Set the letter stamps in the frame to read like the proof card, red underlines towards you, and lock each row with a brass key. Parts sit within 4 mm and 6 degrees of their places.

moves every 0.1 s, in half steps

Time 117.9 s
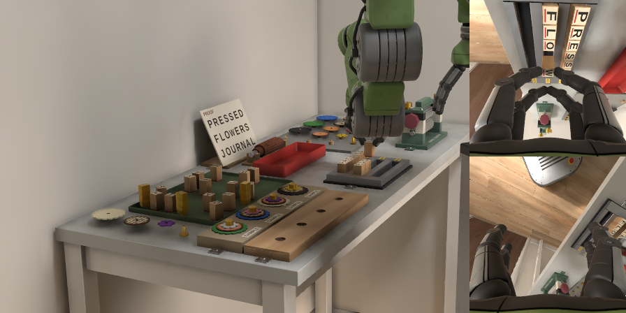C514 R626584678500600500400500504126t518426647i518574647m482574647r482426647e659550614 L575606703517594529413500549016t518516646i518484646m482494646r482506646e562573613

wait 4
L498500498
hold
hold
hold
L500508498
L500516500500502500500
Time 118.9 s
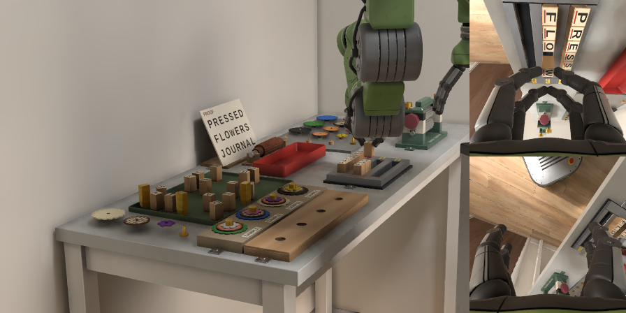C514 R626584678500600500400500504126t518426647i518574647m482574647r482426647e659550614 L575606703517594529413500549016t518516646i518484646m482494646r482506646e562574612

L500524500
L500526498
L500528496
L500524496
L498520496
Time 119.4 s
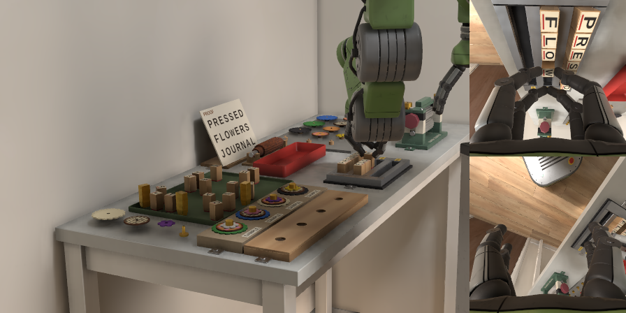C514 R626584678500600500400500504126t518426647i518574647m482574647r482426647e659550614 L575613703517594529413501550016t518516646i518484646m482494646r482506646e562575611

L496514496
L497508494
L499504494
hold
hold
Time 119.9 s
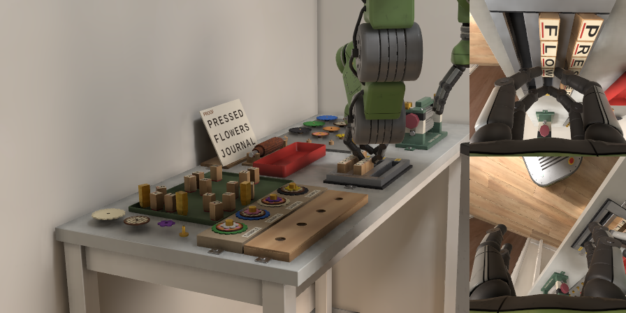C514 R626584678500600500400500504126t518426647i518574647m482574647r482426647e659550614 L574616702517594529413501550016t518516646i518484646m482494646r482506646e562576610

hold
L500500498t500496499i500506498m500505498r500494498
L498502498t500501500i500501500m500501500r500499500
Li500499500m500499500r500501500
L500500498t500502500i500498500m500498500r500502500
L500492500t500502500i500498500
L500486500t500499500i500501500m500501500r500499500
